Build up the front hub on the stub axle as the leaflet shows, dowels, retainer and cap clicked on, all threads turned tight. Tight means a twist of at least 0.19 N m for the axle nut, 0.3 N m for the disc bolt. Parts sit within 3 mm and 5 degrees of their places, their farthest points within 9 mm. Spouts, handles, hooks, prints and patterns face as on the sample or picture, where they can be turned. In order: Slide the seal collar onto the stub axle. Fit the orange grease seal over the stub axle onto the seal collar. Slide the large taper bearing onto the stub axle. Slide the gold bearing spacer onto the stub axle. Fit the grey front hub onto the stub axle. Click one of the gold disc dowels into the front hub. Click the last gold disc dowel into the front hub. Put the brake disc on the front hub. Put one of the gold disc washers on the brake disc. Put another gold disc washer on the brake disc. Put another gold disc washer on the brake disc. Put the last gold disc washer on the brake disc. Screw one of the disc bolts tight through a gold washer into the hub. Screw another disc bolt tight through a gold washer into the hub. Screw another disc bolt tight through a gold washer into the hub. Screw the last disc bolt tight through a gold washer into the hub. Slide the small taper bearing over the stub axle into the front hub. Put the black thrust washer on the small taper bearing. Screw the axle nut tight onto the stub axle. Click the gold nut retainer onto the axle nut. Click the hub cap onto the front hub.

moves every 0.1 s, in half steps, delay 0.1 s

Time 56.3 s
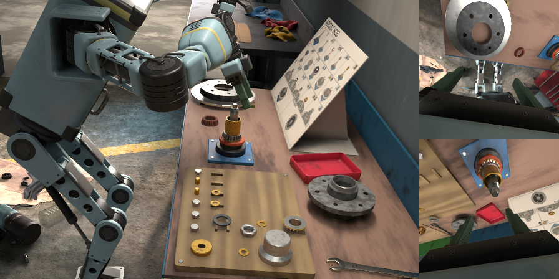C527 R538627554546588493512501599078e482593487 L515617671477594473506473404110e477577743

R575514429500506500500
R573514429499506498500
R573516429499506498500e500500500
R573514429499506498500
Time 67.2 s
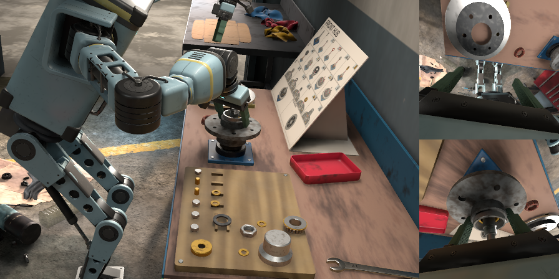C527 R528646564525589537417500556073e470602479 L515617671477594473506473404110e477577743

Re499492498
hold
R499496503499502498515
hold
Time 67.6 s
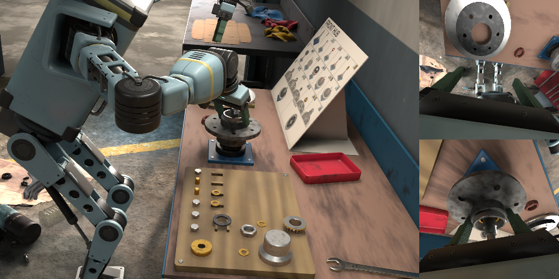C527 R528646564526589537417501556073e470602479 L515617671477594473506473404110e477577743

R493502498
hold
hold
hold
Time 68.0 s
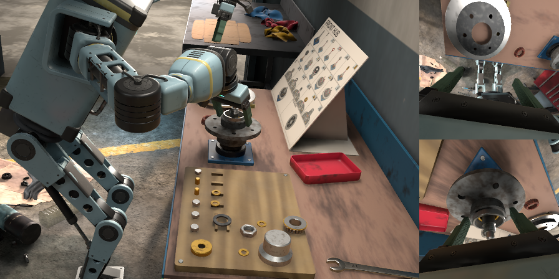C527 R528645564527589537417501556088e470602479 L515617671477594473506473404110e477577743

hold
hold
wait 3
R501502497
R503504497
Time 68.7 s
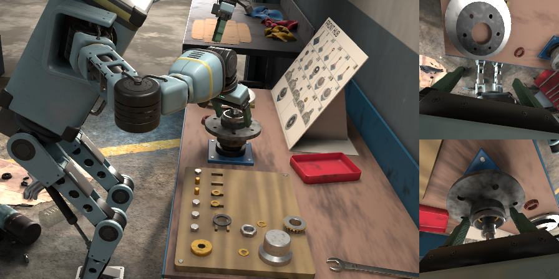C527 R528645564526589537417501556088e470602479 L515617671477594473506473404110e477577743

hold
R500500500
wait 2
R500482500501498502500
R500458500499498503500
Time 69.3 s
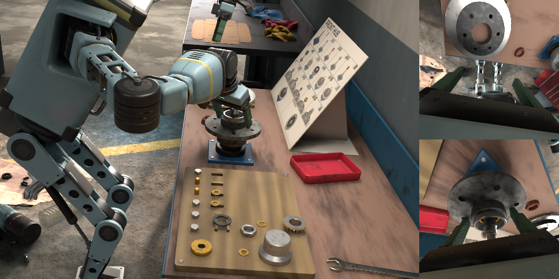C527 R528646564526589537417501556088e470602479 L515617671477594473506473404110e477577743

R500430500495498504500e514468504
R499410498493496504460e520460508
R489434474492496507460e499470498
R472482442486498509460e471484482
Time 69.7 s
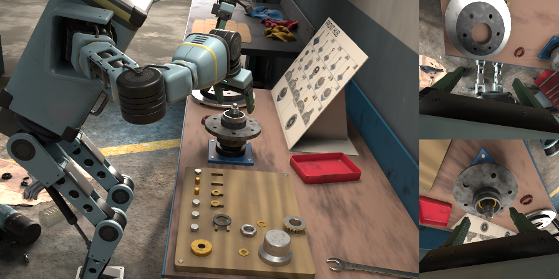C527 R528632563523591535416501554081e473596480 L515617671477594473506473404110e477577743

R464522417482500510461
R460548410483500512500
R458558411484500514500
R460560410481500513500
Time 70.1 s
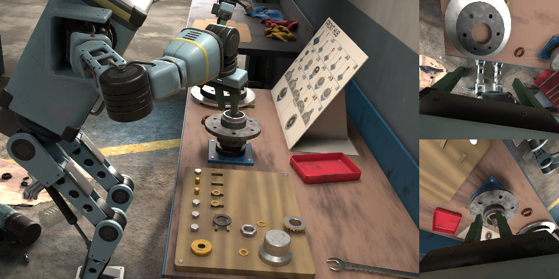C527 R521634548516596524416501554027e463595475 L515617671477594473506473404110e477577743

R460558410481500513500
R460558410483500512500
R460556412482500510500
R461554416482500510500
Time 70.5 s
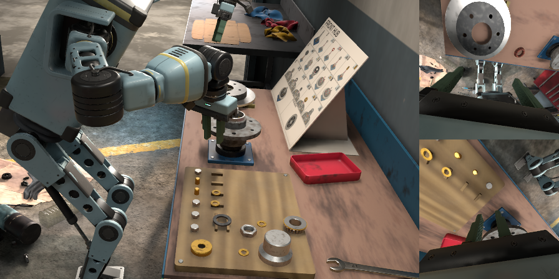C527 R512647528507599511416500554027e450596470 L515617671477594473506473404110e477577743

R468544430486500509500
R477532449490500508500
R488518470493500504500
R496508489
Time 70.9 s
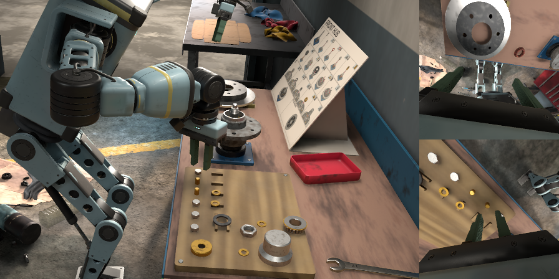C527 R505657513500600501416499554027e440596468 L515617671477594473506473404110e477577743

hold
hold
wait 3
R501498502
hold
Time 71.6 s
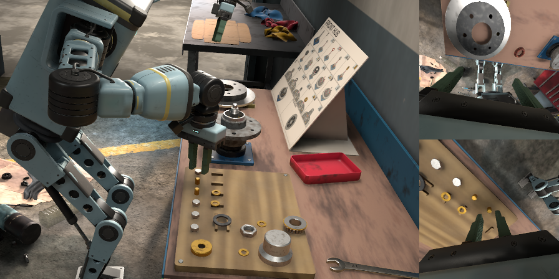C527 R505658511499600500416500554027e440596468 L515617671477594473506473404110e477577743

hold
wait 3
R500518500500500500496
R500534500
R500538500
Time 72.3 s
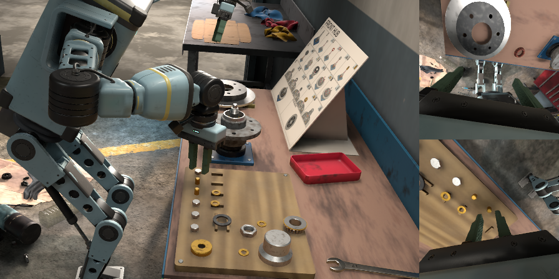C527 R505659512499600500416500554024e440596468 L515617671477594473506473404110e477577743

R500534500
R500524500
R499514503
hold
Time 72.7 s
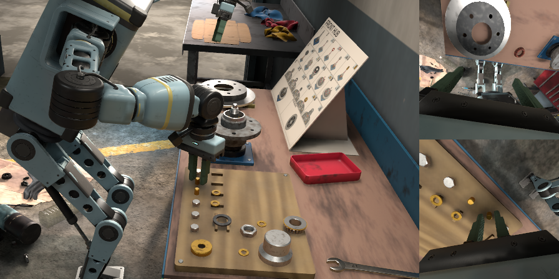C527 R505666512499600500416499554023e441597469 L515617671477594473506473404110e477577743

R500502500
R502500499500500500477
hold
hold
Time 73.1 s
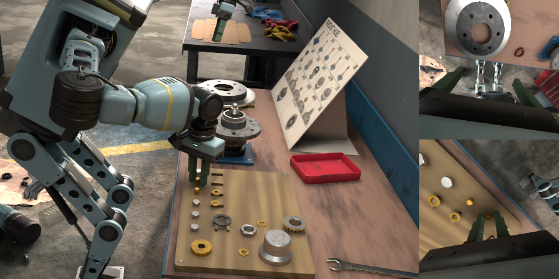C527 R505667512499600500416499554021e441598469 L515617671477594473506473404110e477577743

hold
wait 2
R500494500
R500490500
R500484500
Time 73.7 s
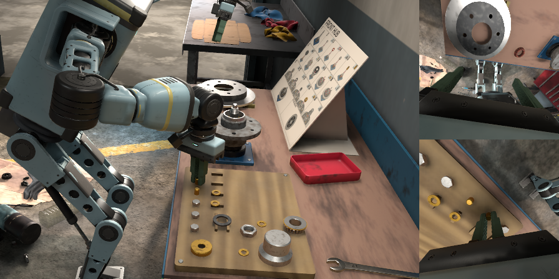C527 R505667512499600500416500554011e441598469 L515617671477594473506473404110e477577743

R500480500
hold
hold
hold
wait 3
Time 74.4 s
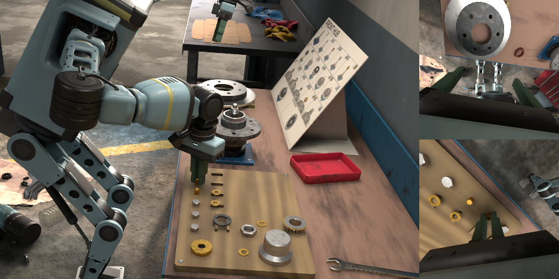C527 R505667512499600500416499554011e441598469 L515617671477594473506473404110e477577743

hold
hold
hold
hold
hold
R502484499
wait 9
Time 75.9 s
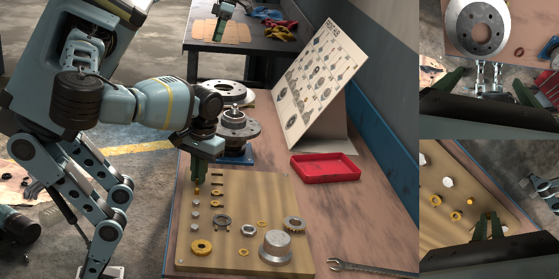C527 R505666512499600500416499554011e441597469 L515617671477594473506473404110e477577743

hold
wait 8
R502488499
hold
hold
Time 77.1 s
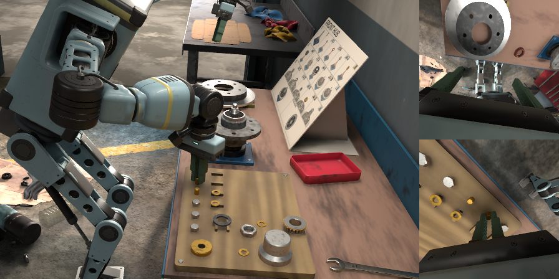C527 R505666512499600500416499554011e441597469 L515617671477594473506473404110e477577743

hold
hold
hold
hold
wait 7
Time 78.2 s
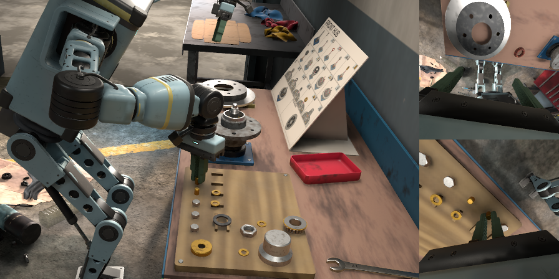C527 R505666512499600500416499554011e441597469 L515617671477594473506473404110e477577743

hold
hold
R502490499
hold
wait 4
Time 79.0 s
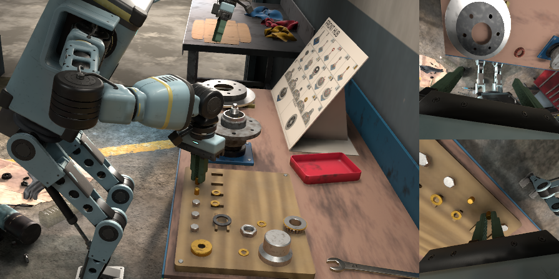C527 R505665512499600500415499553011e441597469 L515617671477594473506473404110e477577743

hold
hold
hold
hold
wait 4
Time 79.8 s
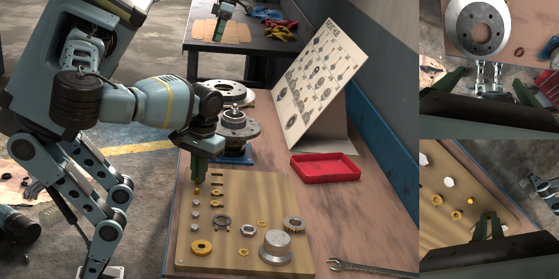C527 R505665512499600500415499553011e441597469 L515617671477594473506473404110e477577743

hold
hold
hold
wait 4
R502492499
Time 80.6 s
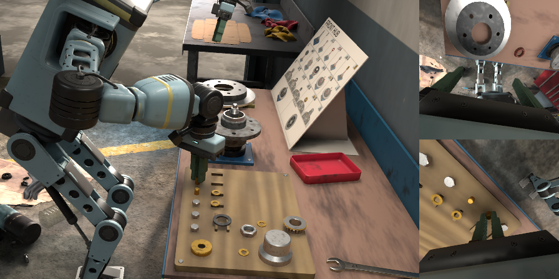C527 R505665512499600500415499553011e441597469 L515617671477594473506473404110e477577743

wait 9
R502492499
hold
hold
hold
hold
hold
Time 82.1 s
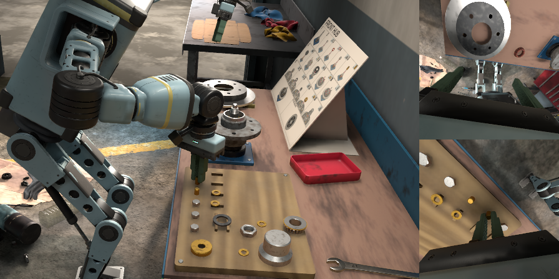C527 R505665512499600500415499553010e441597469 L515617671477594473506473404110e477577743

hold
hold
hold
hold
hold
R502492499
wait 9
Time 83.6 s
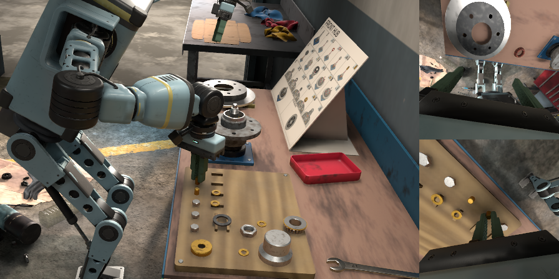C527 R505665512499600500415499553010e441597469 L515617671477594473506473404110e477577743

hold
R502492499
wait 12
R502492499
hold
hold
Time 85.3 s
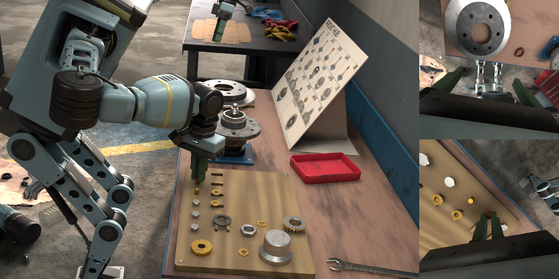C527 R505665512499600500415499553010e441597469 L515617671477594473506473404110e477577743

hold
hold
hold
hold
hold
hold
hold
hold
hold
hold
R502492499
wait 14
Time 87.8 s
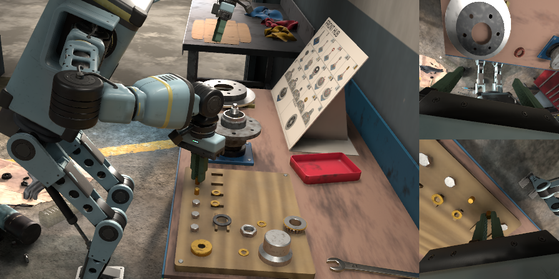C527 R505665512499600500416499553010e441597469 L515617671477594473506473404110e477577743

hold
R502492499
hold
hold
hold
hold
hold
hold
hold
hold
hold
hold
hold
hold
hold
hold
hold
R502492499
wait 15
R502492499
hold
hold
hold
hold
hold
hold
hold
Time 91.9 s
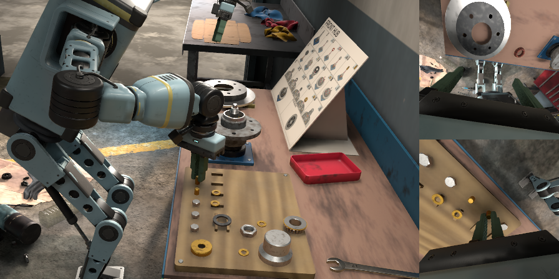C527 R505664512499600500416499554010e441597469 L515617671477594473506473404110e477577743

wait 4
R502496499
R502498499497500499510
R502500499
R502500499500500500500
hold
hold
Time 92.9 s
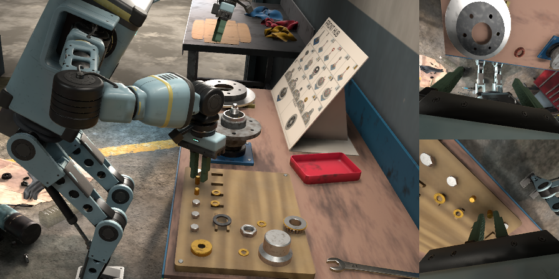C527 R505664512500600500416500554020e441597469 L515617671477594473506473404110e477577743

R498508501
R498514501500500500480
hold
R500504500
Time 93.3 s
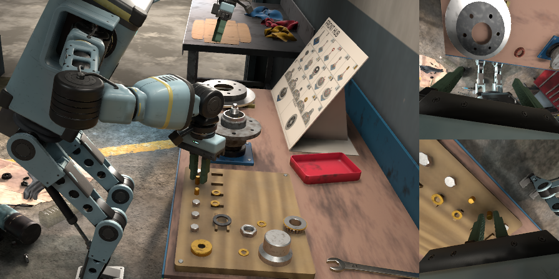C527 R505666512500600500416500554015e441597469 L515617671477594473506473404110e477577743

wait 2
R502498499
R502494499
R502490499
R502486499
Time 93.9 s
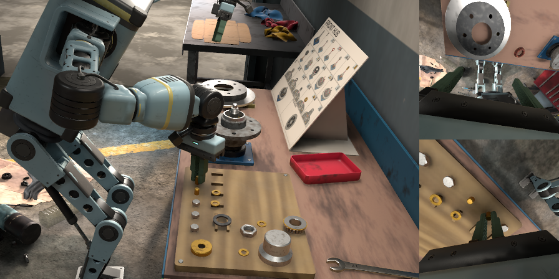C527 R505666512499600500415499553011e441598469 L515617671477594473506473404110e477577743

hold
hold
hold
hold
hold
hold
hold
hold
hold
hold
hold
hold
R502484499
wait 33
R502484499
hold
hold
hold
hold
hold
hold
hold
hold
hold
hold
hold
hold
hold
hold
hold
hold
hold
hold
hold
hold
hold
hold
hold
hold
R502484499
hold
hold
hold
hold
hold
hold
hold
hold
hold
hold
hold
hold
hold
hold
hold
hold
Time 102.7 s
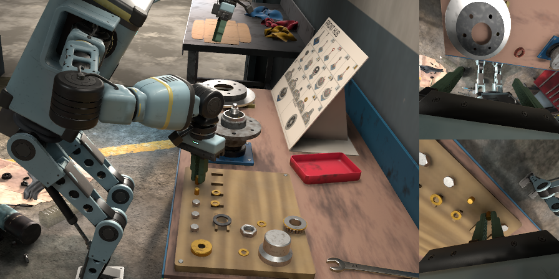C527 R505665512499600500415499553011e441597469 L515617671477594473506473404110e477577743

hold
R502484499
hold
hold
hold
hold
hold
hold
hold
hold
hold
hold
hold
hold
hold
hold
hold
R502484499
hold
hold
hold
hold
hold
hold
hold
R502482499
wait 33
R504482499
hold
R504482499497500499500
hold
hold
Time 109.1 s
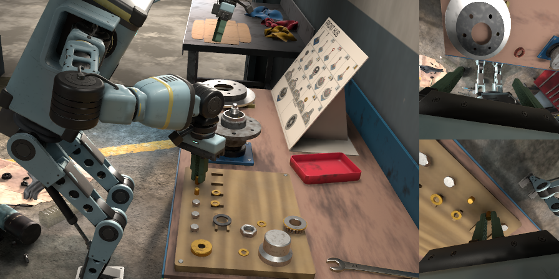C527 R505665512499600500415499553011e441597469 L515617671477594473506473404110e477577743

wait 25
R504482499
hold
hold
hold
hold
hold
hold
hold
hold
hold
hold
hold
hold
hold
hold
hold
hold
hold
hold
R504482499
hold
hold
hold
hold
hold
hold
hold
hold
hold
hold
hold
hold
hold
hold
hold
R504482499
hold
hold
hold
hold
hold
hold
hold
hold
hold
hold
hold
hold
hold
R504480499
hold
hold
hold
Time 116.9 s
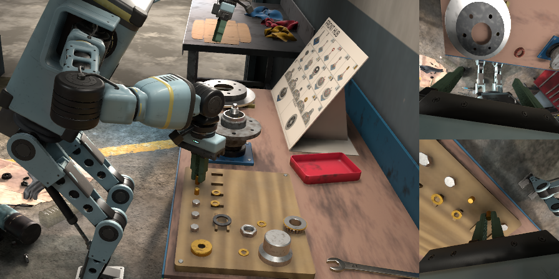C527 R505665512499600500415499553011e441597469 L515617671477594473506473404110e477577743

hold
hold
hold
hold
hold
hold
hold
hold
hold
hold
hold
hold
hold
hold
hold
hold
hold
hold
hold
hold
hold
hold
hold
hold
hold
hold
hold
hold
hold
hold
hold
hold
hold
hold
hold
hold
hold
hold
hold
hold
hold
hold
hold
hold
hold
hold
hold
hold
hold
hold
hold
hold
R504480499
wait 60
R504480499
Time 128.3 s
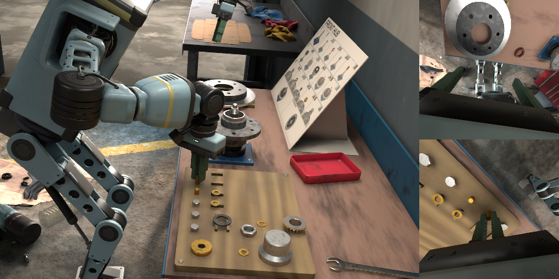C527 R505664512498600500415499553011e441597469 L515617671477594473506473404110e477577743

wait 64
R503482497
hold
hold
hold
hold
hold
hold
hold
hold
hold
hold
hold
hold
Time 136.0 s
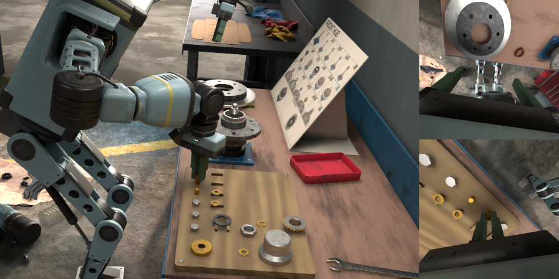C527 R505664512499600500415499553011e441597469 L515617671477594473506473404110e477577743

R504482499
hold
R500496500
hold
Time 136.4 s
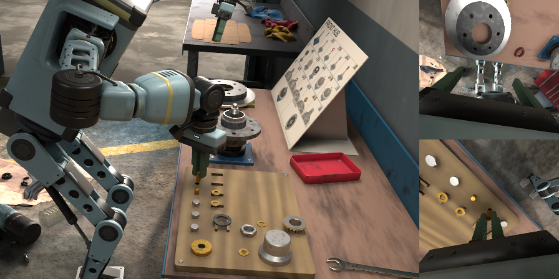C527 R505662512500600499416500554011e441597469 L515617671477594473506473404110e477577743

hold
R498500501
hold
hold
hold
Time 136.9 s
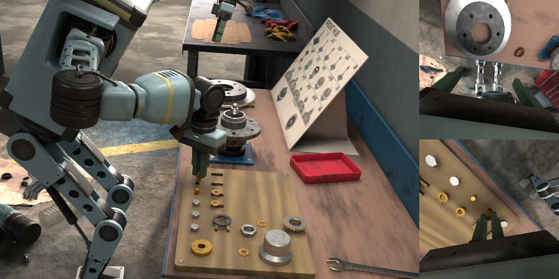C527 R505662512500600499415500553011e441597469 L515617671477594473506473404110e477577743

R500478500500496500500
R504456505500494500500
R518446530
R535448556501498502500e565498512
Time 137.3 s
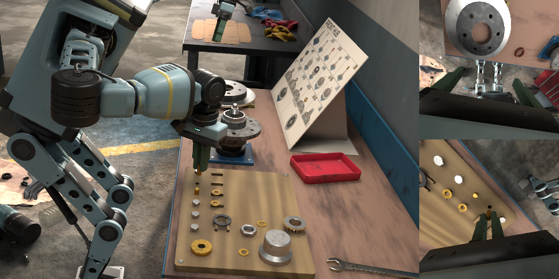C527 R506656512500600499414500551011e441596469 L515617671477594473506473404110e477577743

R545450572501496502500e583498521
R548448575
R547452577
R547454577
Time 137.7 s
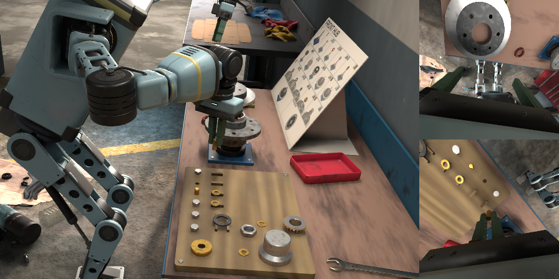C527 R516644528499600499413500550011e458596473 L515617671477594473506473404110e477577743

R547460577500498500500
R547468573
R539478559
R524488540501500497500
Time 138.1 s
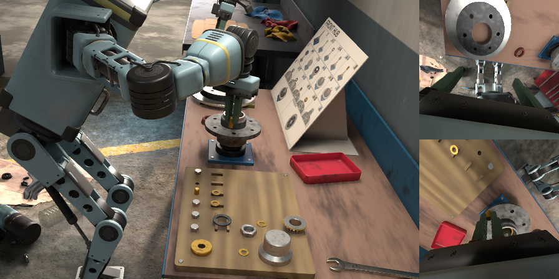C527 R526636544499600499413500549011e477596483 L515617671477594473506473404110e477577743

R511494522
hold
hold
hold
hold
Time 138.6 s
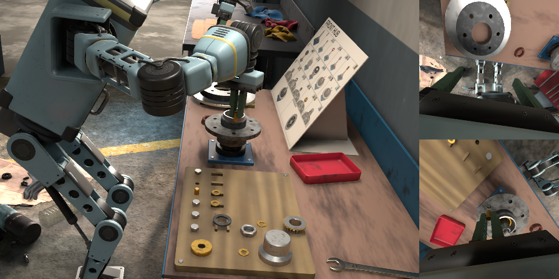C527 R528635548500600499413500549011e482595487 L515617671477594473506473404110e477577743

hold
R499502498
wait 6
R501516502e500498500
R501532502
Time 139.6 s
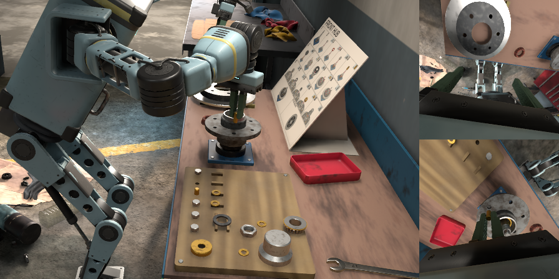C527 R528635548500600499413500549011e482595487 L515617671477594473506473404110e477577743

R500532500
R500524500
R500518500
R500514500
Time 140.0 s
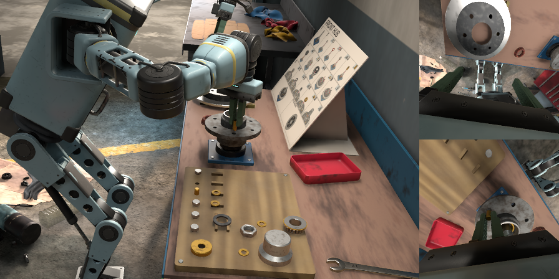C527 R528642548500600499413500549011e481597486 L515617671477594473506473404110e477577743

R500512500
R500510500
R500506500
hold
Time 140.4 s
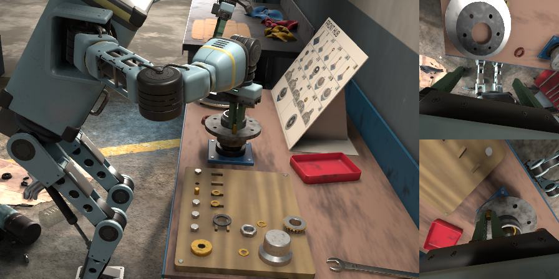C527 R528644548500600499413501549011e481598486 L515617671478594473506473404110e477577743

hold
R500510500
R500516500
R500520500
R500524500
R500524500
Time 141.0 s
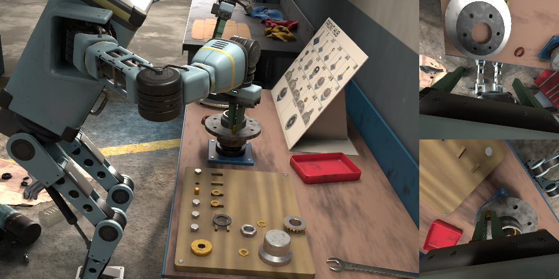C527 R528645548500600499413501549011e481598486 L515617671478594473506473404110e477577743

R500528500
hold
hold
hold
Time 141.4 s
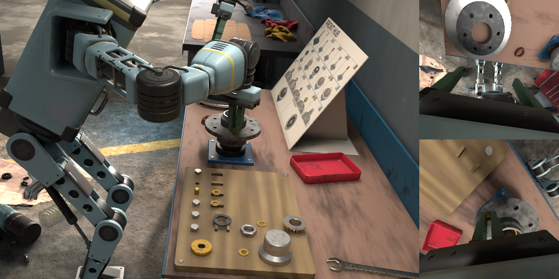C527 R528646548501600499413501549011e481599486 L515617671478594473506473404110e477577743

R501514502
R503506501
R503500501
R501494502
R501492502
